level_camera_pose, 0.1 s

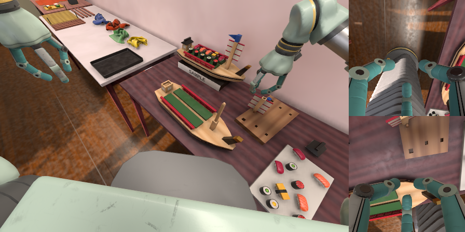R 336 345 386, -1 100 -1, -11 -1 -99, 27, tips 0 -21 147, 19 11 147, -18 11 147. L -340 228 320, 0 100 0, 20 0 98, 46, tips 0 31 146, 27 -16 147, -26 -16 147. Base. Camera 586, 0 81 59, 100 0 0
R584586346499600499489499401027t500500500i500500500m500500500 L415557330500600500520500598046t500500500i500500500m500500500 B500500500

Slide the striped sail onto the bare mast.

R601595355500600500453500412027t500500499
